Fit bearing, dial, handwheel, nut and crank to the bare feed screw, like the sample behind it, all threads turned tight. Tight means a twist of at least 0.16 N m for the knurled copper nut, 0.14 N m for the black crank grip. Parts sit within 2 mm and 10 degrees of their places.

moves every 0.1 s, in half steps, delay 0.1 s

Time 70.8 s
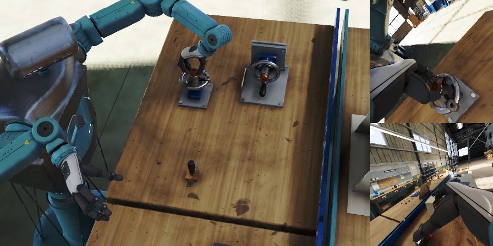C548 R441765432584549479486482403096t515488623i521606624m504606625e343766433 L487842616500600500597500475025t514475624i525435626m506434625e455784647

L501500502500382500500t501504500i500495500m500496500
L500500500500378500500i499495500m500496500
L500500500500378500500t500502500e446506581
L500498500500378500500m501498500
L500498500500380500500t500499500e421508582
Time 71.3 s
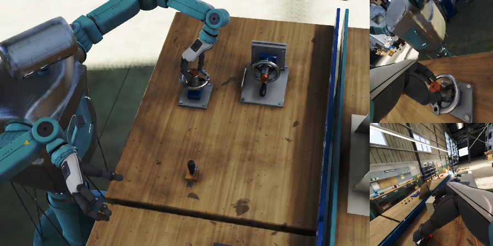C548 R441765432584549479486482403096t515488623i521606624m504606625e343766433 L487842616500600501568499573034t515478624i524429626m506430625e443786665

L500498500499380498500
L498500501499384498500
Re500502500 L498502501497388499500e423518557
L502500499497396499500
L499500498497404499500
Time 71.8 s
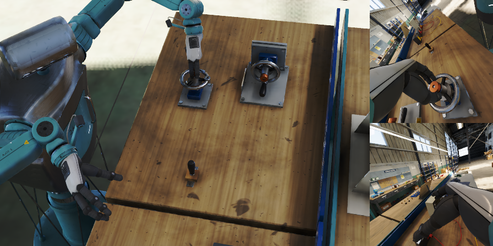C548 R441765432584549479486482403096t515488623i521606624m504606625e343766433 L487842616500600501470499595034t515477624i524429626m507429625e424790682

L499500498500410500500
L500500500500410500500
L503500501500410500500
Re500500500 L501498502500406500500e516500492
L500498500500400500500
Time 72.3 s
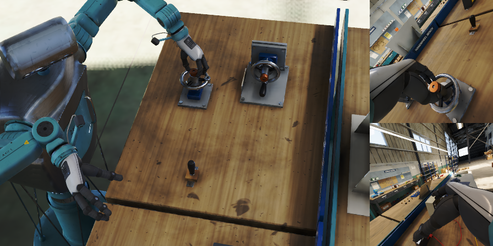C548 R441765432584549479486482403096t515488623i521606624m504606625e343765433 L487842616499600500410499543034t515477624i524429626m507429625e421792683

L502500499499394498500
L504500498499386498500
L502500499500380500500
L501500502500378500500e587454412
L501500502502378499500
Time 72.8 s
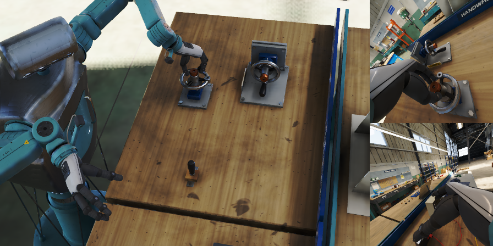C548 R441765432584549478486482403096t515488623i521606624m504606625e343765433 L487842616500600499416499447034t515477624i524429626m507429625e440784668

L501500502503378501500e566464406
L497502499501384502500e549458412
L498498501500406500500e531468434
L498498501500434500500
L500498500500466500500
